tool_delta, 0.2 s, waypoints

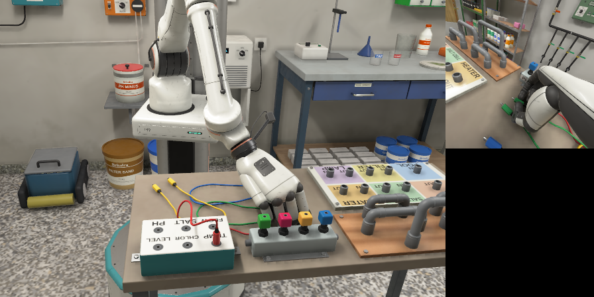R 183 547 756, 34 94 9, 49 -10 -87, 0, tips 25 50 154, 26 79 156, 9 62 101, -14 57 89, -30 56 81. Base. Camera 547, 1 43 90, 100 -3 0

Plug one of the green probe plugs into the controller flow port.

R504501482499500500500t499503499i501497498m500500501r500500500l500500500
